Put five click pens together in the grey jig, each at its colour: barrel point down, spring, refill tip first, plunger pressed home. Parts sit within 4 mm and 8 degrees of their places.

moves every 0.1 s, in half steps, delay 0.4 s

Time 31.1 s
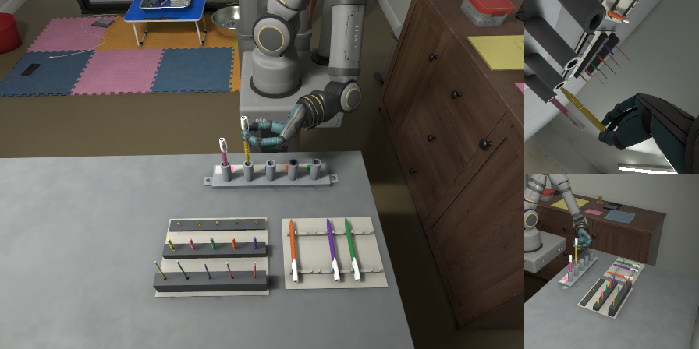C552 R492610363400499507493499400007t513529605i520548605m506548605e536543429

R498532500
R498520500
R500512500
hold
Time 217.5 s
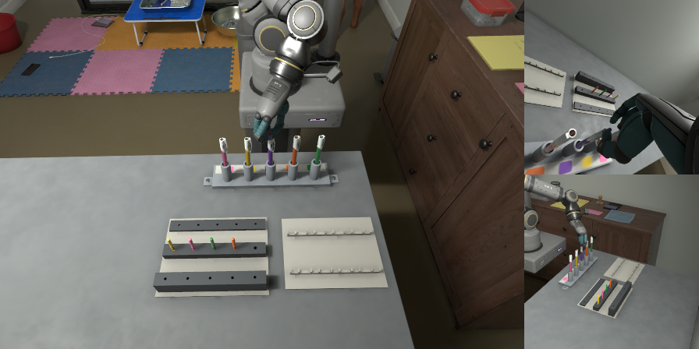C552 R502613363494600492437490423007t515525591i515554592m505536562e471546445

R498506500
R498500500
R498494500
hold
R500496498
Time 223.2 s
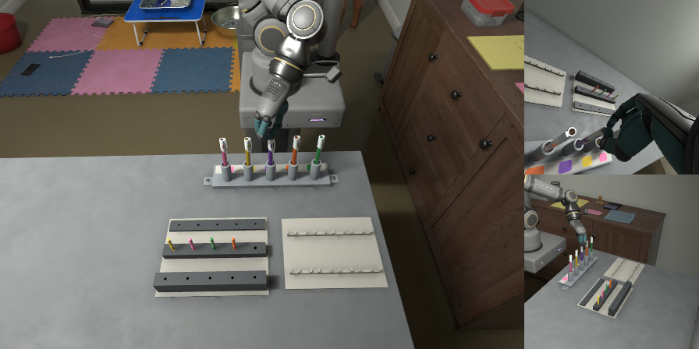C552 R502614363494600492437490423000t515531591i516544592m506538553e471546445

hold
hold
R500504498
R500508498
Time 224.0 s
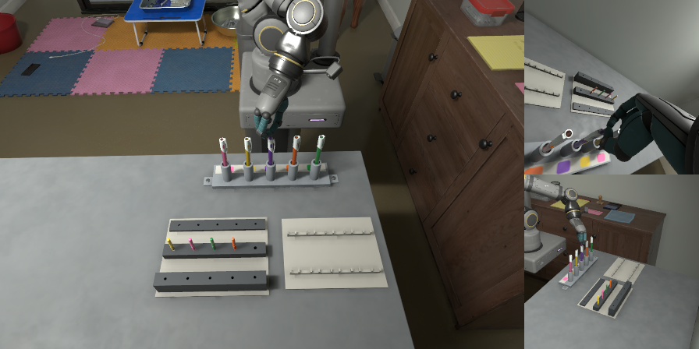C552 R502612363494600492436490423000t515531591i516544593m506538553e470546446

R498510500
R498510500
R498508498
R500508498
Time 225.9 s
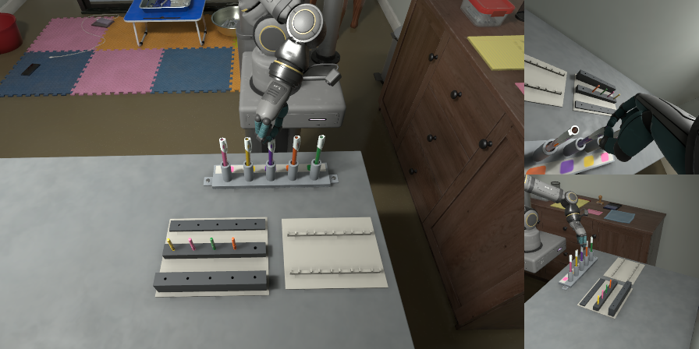C552 R502615363494600492437490423000t515531590i516545592m506538553e471545445

hold
R500498498
R500494498
R500492498
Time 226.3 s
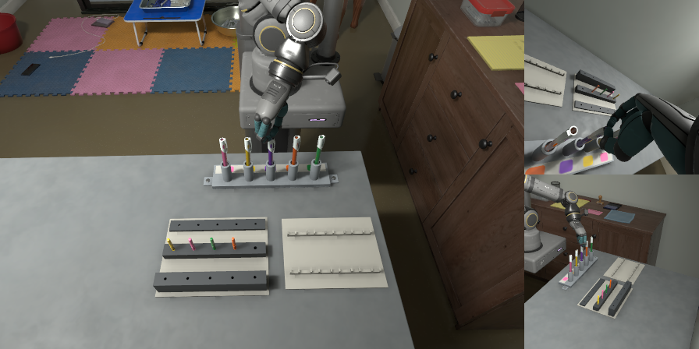C552 R502615363494600492437490423000t515531591i516544592m506538553e471546445

R500494498
R500494500
R498492500
R498490498
R500490498
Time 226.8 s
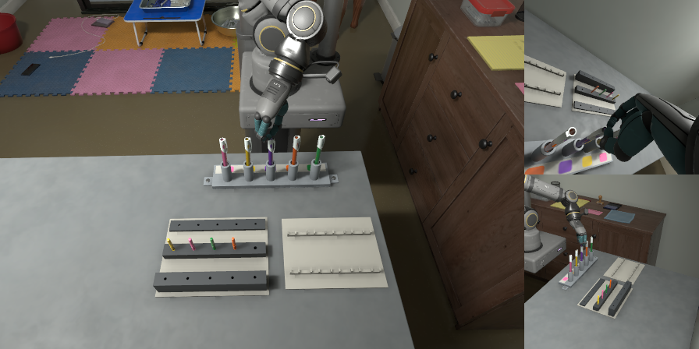C552 R502614363494600492437490423000t515531591i516544592m506538553e471546445

R500494498
hold
hold
hold
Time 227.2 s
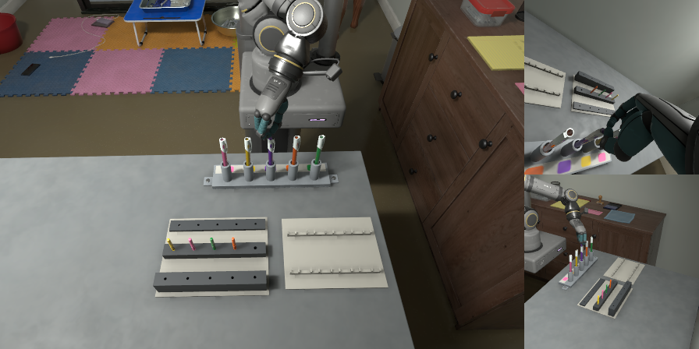C552 R502612363494600492436490423000t515531591i516544592m506538553e470546446

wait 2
R500496498
hold
R500500500
R500508500
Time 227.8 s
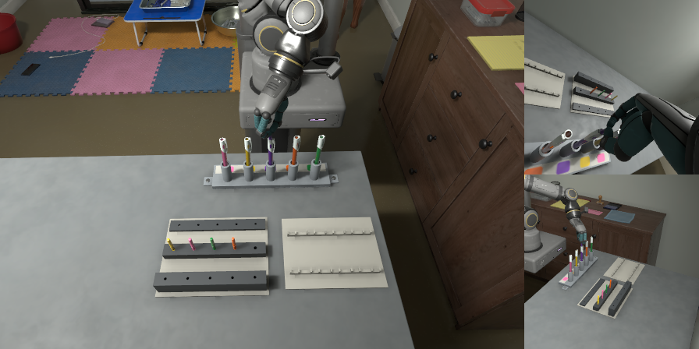C552 R502612363494600492437490423000t515531591i516544592m506538553e470546446

R500510500
R498508498
R498506498
R500504498t502513493i503488492m500500499
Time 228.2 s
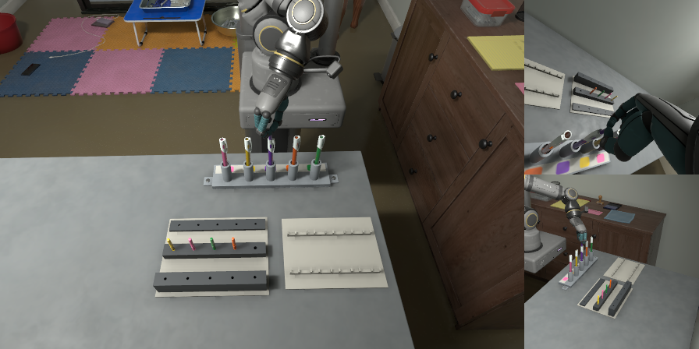C552 R502611363494600492437490423000t515531591i516544592m506538553e470546446

Rt501504498i501495498m500500499
Rt500499500i500501500m500500501
Rt500498500m500500501
Rt500497500i500503500
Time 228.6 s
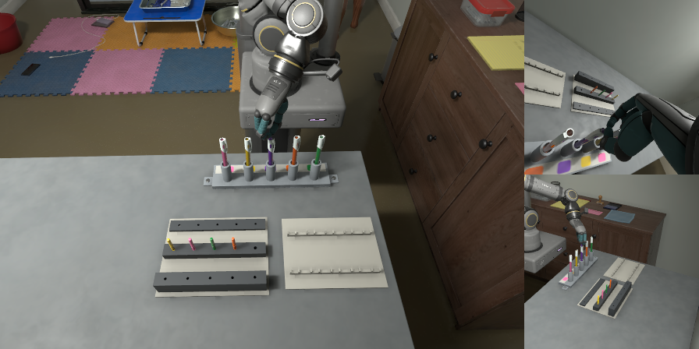C552 R502613363494600492436490423000t515531591i516544592m506538553e471546446

Rt500497500i500503500
Rt500494500i499508500m500499502
Rt500496499i499507499m500500505
Rt500498500
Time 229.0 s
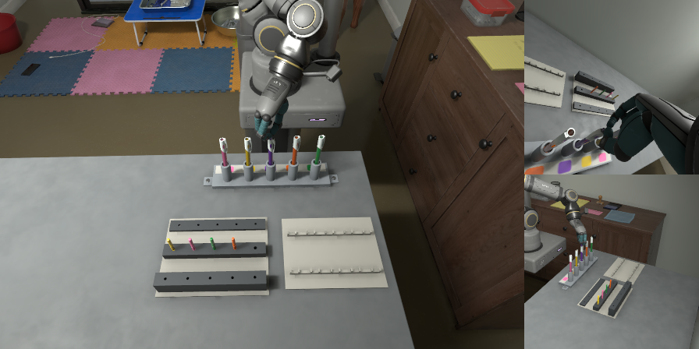C552 R502613363494600492437490423000t515530591i516545593m506538554e471545446

Rm500500505
Rt500501500m500499504
hold
Rm500500502
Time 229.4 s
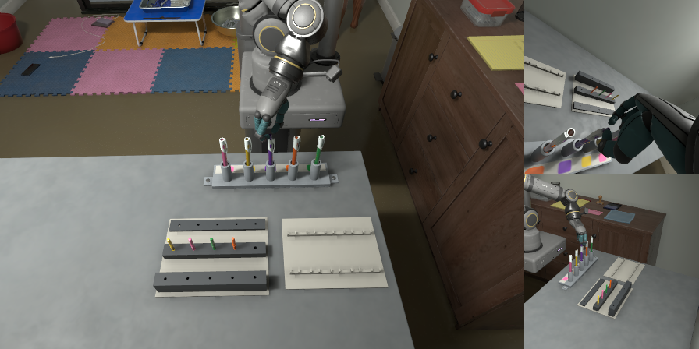C552 R502613363494600492437490423006t514525591i515551592m506537555e471545446

R498504498
R498506498
hold
R500500500e493504497
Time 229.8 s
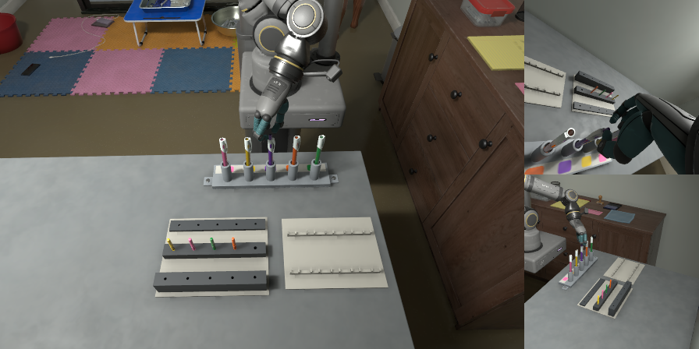C552 R502613363494600492437490423007t514526590i515553592m506536561e471545446

R500496500
R500494500
hold
hold
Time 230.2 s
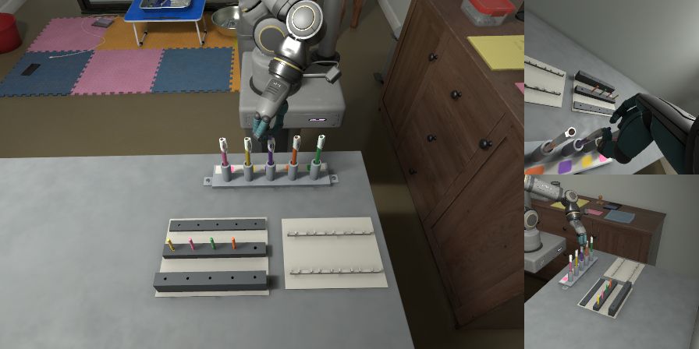C552 R502614363494600492437490423007t514526590i515553592m506537562e471545446

hold
R500504498
R500508498
R500506498
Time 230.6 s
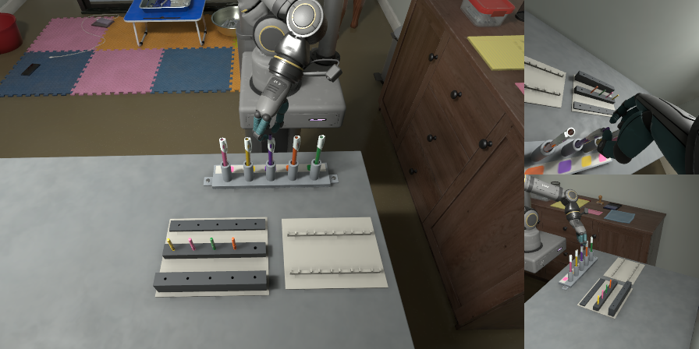C552 R502613363494600492437490423007t514526590i515553592m506537562e470546445

R500500498
R500494498
R500494498
hold
hold
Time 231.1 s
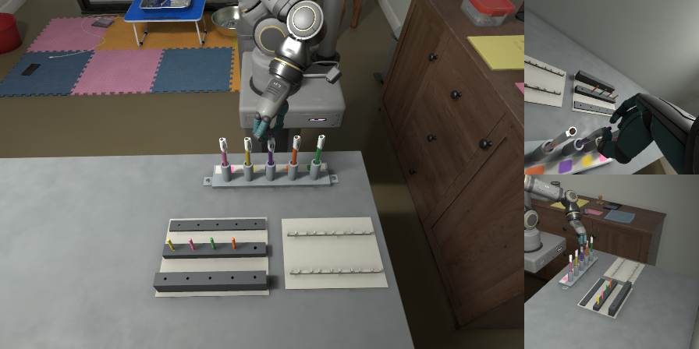C552 R502614363494600493437490423007t514526590i515553592m506537562e471546445

hold
R500502498
R500506500
R500504500
R498500500
R498496498
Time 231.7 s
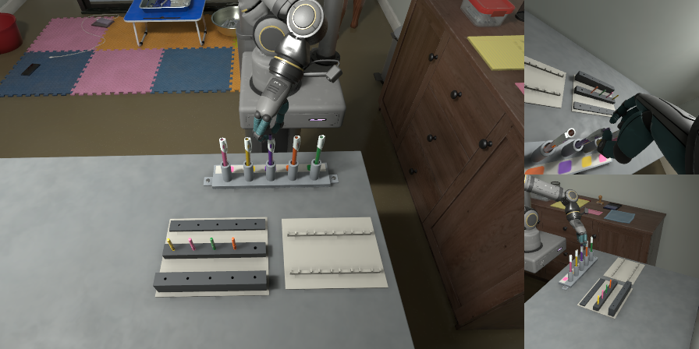C552 R502613363494600492437490423007t514526590i515553592m506537562e471546445

R500494498
R500496498
hold
hold
